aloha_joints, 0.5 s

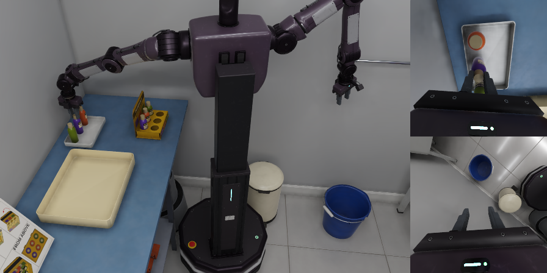R joints -2 129 -85 119 6 -3 66, 136 -598 1043, 14 -21 -97, -45 86 -26, 44. L joints 53 55 -131 11 -29 54 -113, 348 736 916, 0 0 -100, -39 -92 0, 22. Torso joints 921. Base. Camera -1246 249 2109, 74 -9 -66, -13 -99 -1
[0.930, 0.951, -2.292, 0.196, -0.500, 0.947, -1.979, 0.20, -0.038, 2.248, -1.476, 2.069, 0.098, -0.046, 1.145, 0.40, 0.921, 0.000, 0.000, 0.000]

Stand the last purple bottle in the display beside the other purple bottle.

[1.317, 1.252, -2.135, 0.680, -0.933, 0.536, -2.389, 0.09, -0.038, 2.251, -1.480, 2.070, 0.102, -0.044, 1.143, 0.40, 0.921, 0.000, 0.000, 0.000]
